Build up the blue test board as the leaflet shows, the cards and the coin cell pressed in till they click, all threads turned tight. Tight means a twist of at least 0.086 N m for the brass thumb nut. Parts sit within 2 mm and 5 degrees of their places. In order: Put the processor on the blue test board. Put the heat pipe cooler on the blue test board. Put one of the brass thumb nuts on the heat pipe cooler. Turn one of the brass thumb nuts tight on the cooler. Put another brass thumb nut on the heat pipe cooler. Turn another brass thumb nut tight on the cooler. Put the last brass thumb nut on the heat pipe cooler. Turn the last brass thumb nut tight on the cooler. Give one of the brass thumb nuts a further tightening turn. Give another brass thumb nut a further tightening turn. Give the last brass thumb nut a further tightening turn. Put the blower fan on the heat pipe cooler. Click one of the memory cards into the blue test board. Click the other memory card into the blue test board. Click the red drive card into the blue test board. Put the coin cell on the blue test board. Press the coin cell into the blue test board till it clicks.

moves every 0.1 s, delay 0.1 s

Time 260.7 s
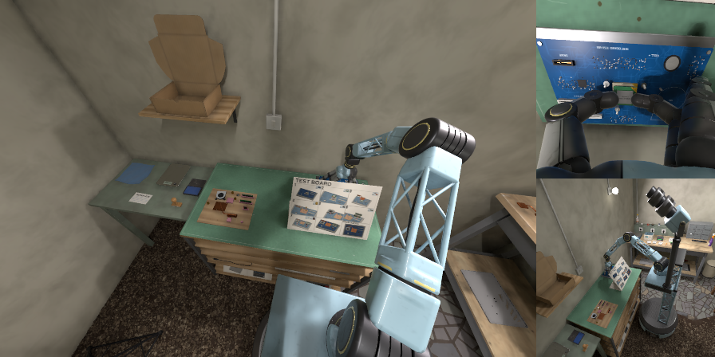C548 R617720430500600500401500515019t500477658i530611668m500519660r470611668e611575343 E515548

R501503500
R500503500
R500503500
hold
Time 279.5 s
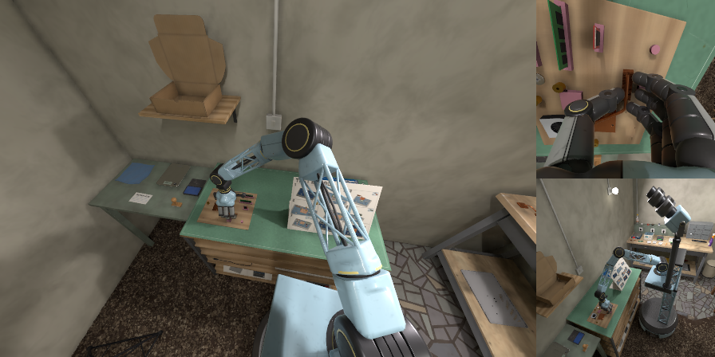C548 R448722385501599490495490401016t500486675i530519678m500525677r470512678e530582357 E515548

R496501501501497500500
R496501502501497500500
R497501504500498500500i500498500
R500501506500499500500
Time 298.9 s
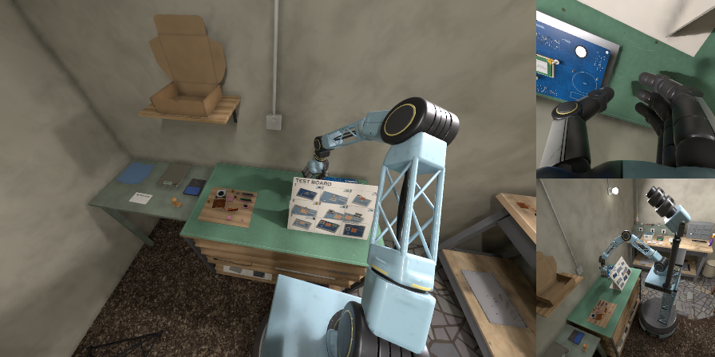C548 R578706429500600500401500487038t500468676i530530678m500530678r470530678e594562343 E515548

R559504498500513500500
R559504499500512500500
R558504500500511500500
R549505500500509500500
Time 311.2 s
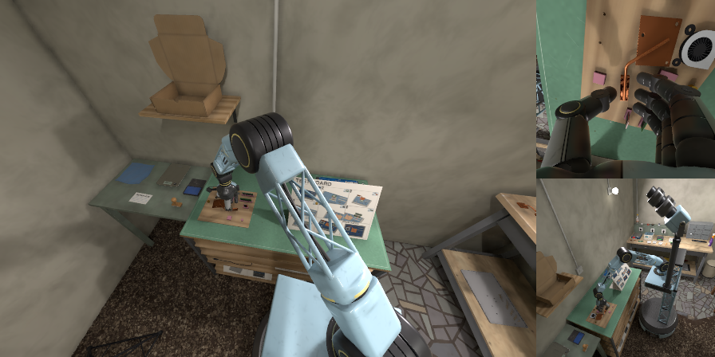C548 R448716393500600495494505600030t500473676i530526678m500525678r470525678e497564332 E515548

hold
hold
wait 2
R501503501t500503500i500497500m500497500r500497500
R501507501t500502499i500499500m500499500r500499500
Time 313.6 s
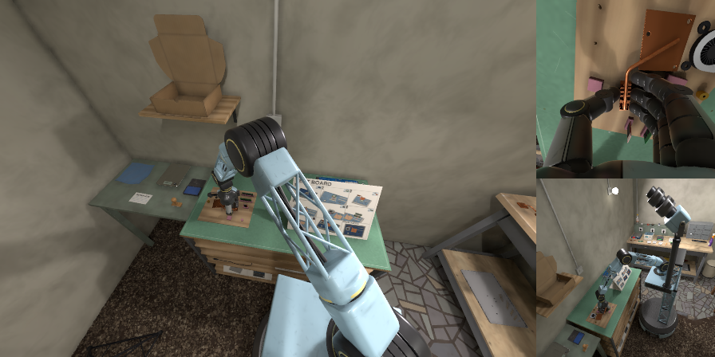C548 R448724392500600500494500600016t500480676i530516678m500519678r470517678e493567332 E515548

Ri500495500
Rt500501500i500499500m500499500r500499500
Rt500508497i500497498m500496498r500495498
Rt500515494i500494497m500492497r500491497
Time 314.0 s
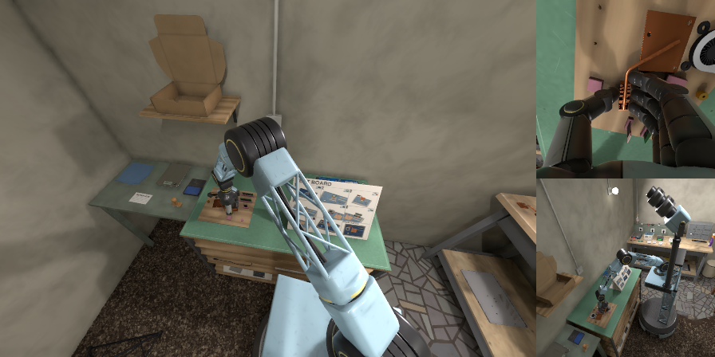C548 R448724392500600500494500600018t500478676i530512679m500519678r470517678e493567332 E515548

Rt500519492i500491496m500490497r500489496
hold
Rm500492497
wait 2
R500499500
R500498500
R500497500
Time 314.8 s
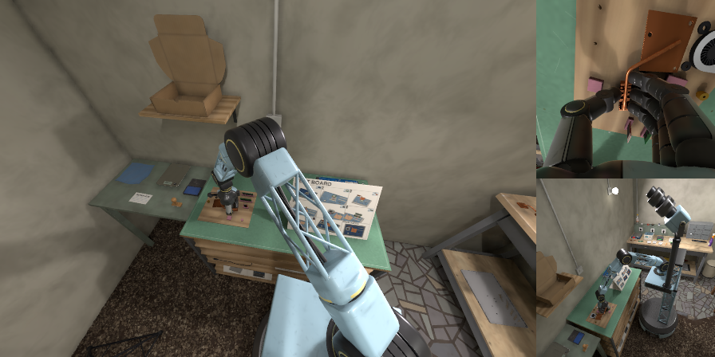C548 R448724392500600499494501600013t500481675i530512678m500517677r470515678e493567332 E515548

R501497500
R501496500
R500496500
hold
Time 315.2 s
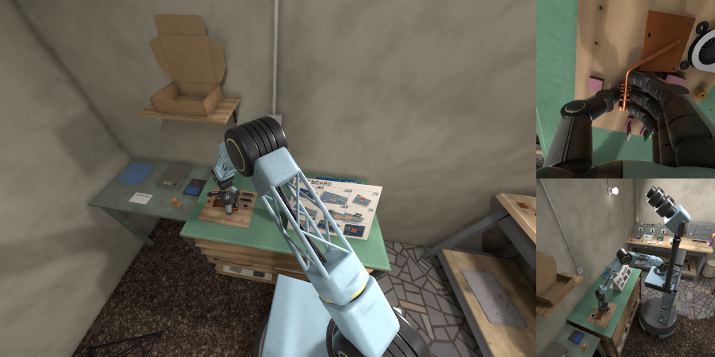C548 R448722392500600499494501600013t500481675i530512678m500517677r470515678e494567332 E515548

hold
R501499500
hold
hold
hold
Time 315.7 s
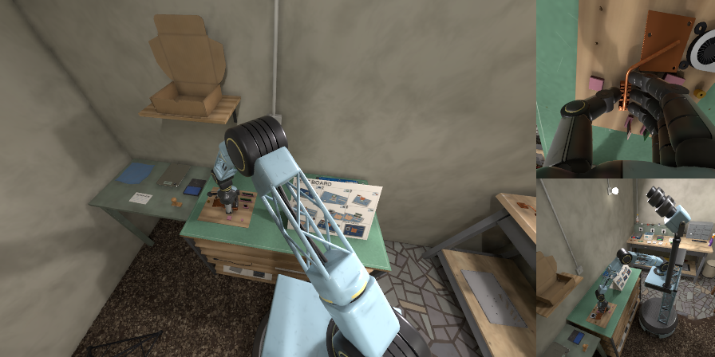C548 R448722392500600499494501600013t500481675i530512678m500517677r470515678e494566332 E515548

R500497500
R500495500
R500492500
R500490500
R500488500
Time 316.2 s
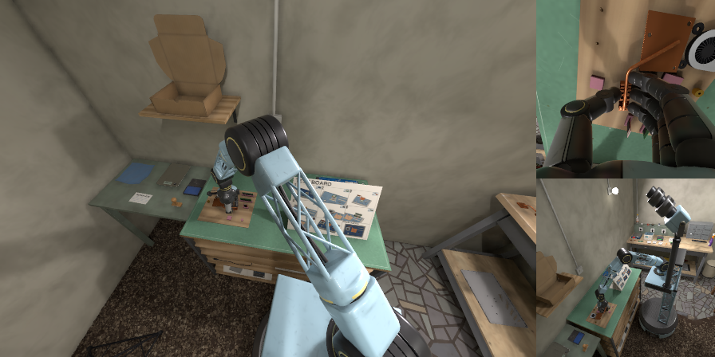C548 R448721392500600499494501600013t500481675i530512678m500517677r470515678e494565331 E515548

R501488500
R501488502500499500500
R502488506500496500500
R505488513500492500500
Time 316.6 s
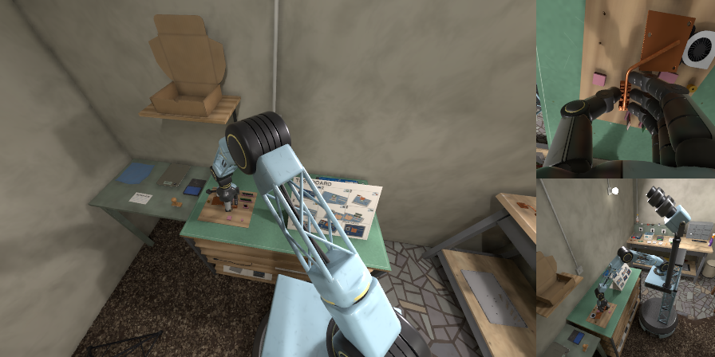C548 R448716392500600500494500600013t500481675i530512678m500517677r470515678e495562330 E515548

R508488520500488500500
R513488528500483501500
R518489534500478501500
R524491538500476500500
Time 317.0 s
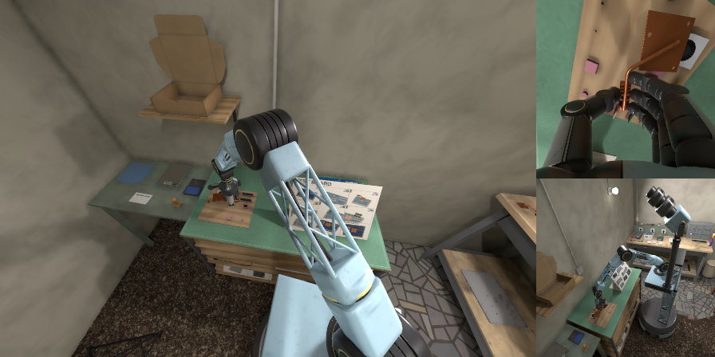C548 R451711400500600499478500597013t500481675i530512678m500517677r470515678e500562333 E515548

R526493537500476500500
R529494535500476501500
R532494533500476501500
R534495531500477501500
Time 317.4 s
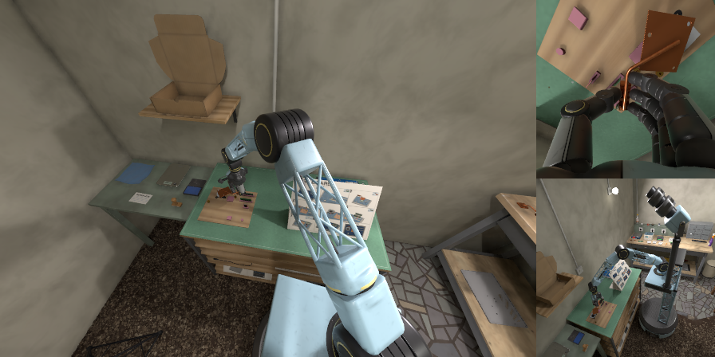C548 R461708414500600499447501584013t500481675i530512678m500517677r470515678e512566342 E515548

R534496529500477500500
R536496527501477500500
R538496526501477500500
R540497523500477500500
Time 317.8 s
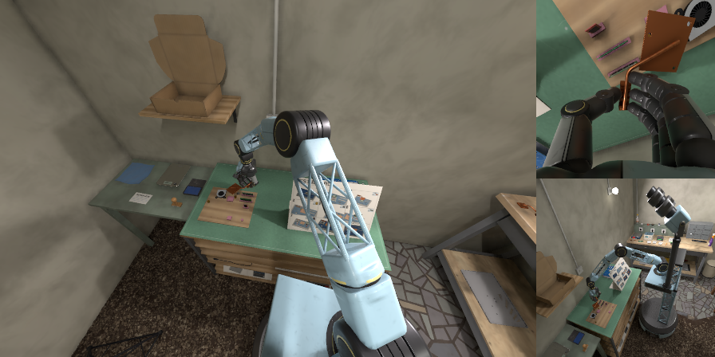C548 R477707427501600500420501559013t500481675i530512678m500517677r470515678e527569349 E515548

R541497522500477500500
R541498520500477501500
R542497518500478501500
R543498516500478500500
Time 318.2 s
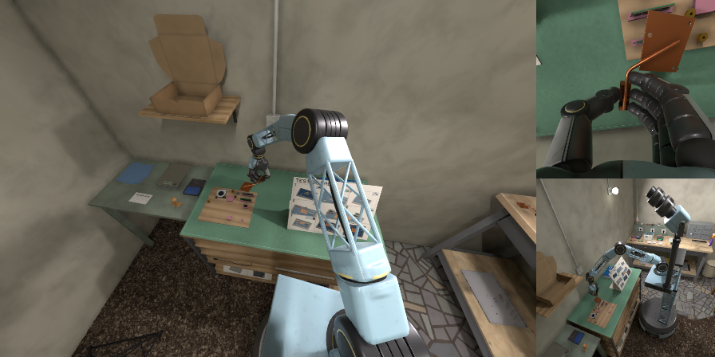C548 R491706435501600499406501534013t500481675i530512678m500517677r470515678e537571353 E515548

R543498515500478500500
R544499512501477500500
R545499511500477500500
R546499509500478500500
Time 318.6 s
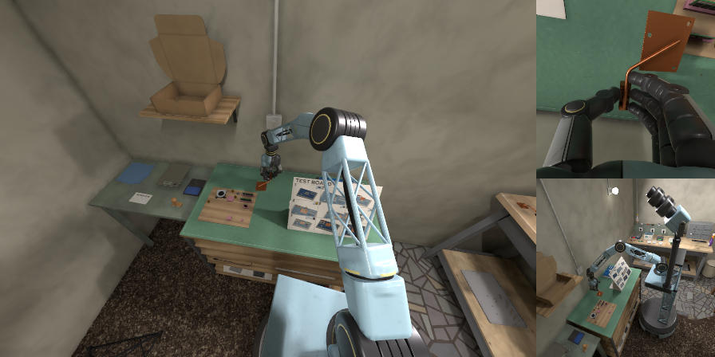C548 R509705441501600500400501503013t500481675i530512678m500517677r470515678e550572355 E515548

R545499508500478500500
R546499506500478500500
R546499505500478500500
R546500504500478500500
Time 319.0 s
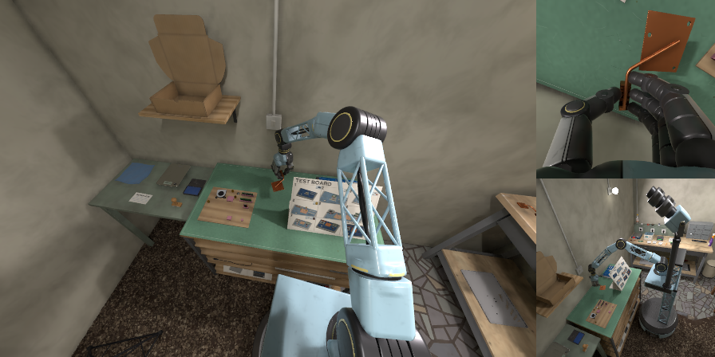C548 R527705444501600500404501472013t500481675i530512678m500517677r470515678e564572355 E515548

R546500503500478500500
R546500502500478500500
R546500501500479500500
R547501500500479500500e539505494
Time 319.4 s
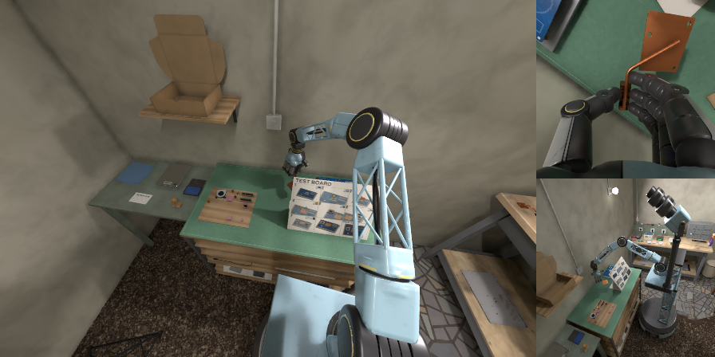C548 R546705445501600500417501444013t500481675i530512678m500517677r470515678e577573354 E515548

R547501500500478500500e539506493
R547502500500478501500e536506492
R546502499500479500500e533506492
R546502499500479500500t500516494i500491496m500491497r500489496e533507491
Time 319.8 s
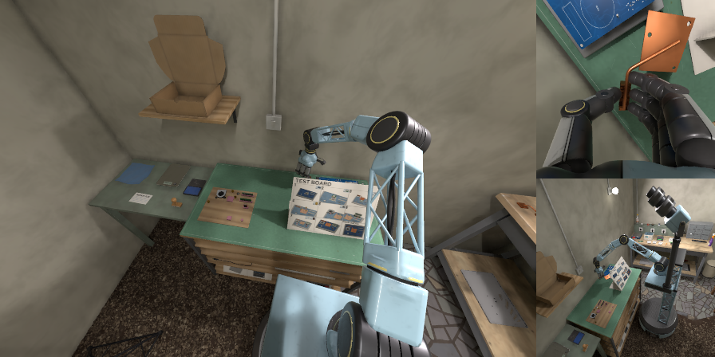C548 R564706445501600501438501421013t500481675i530512678m500517677r470515678e592576352 E515548

R546502499500479500500
R547504499500479500500
R545505499501480500500
R539505499501483500500
